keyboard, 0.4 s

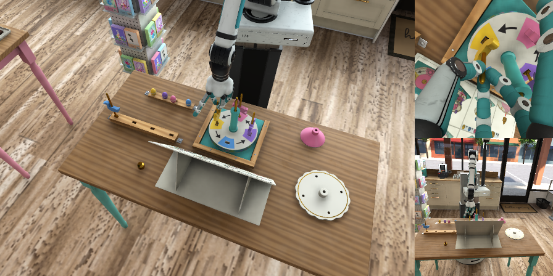R 37 894 757, -3 100 1, 78 3 -62, 4, tips 0 -10 146, 90 -29 145, 6 7 147, -7 9 147, -100 -33 140. Base. Camera 1061, 0 83 55, 100 1 0

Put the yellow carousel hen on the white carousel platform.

> r10 s1 z13 thumb 0 -9 0 index 7 -3 -4 middle 6 8 0 ring -5 7 0 little -3 -1 -3
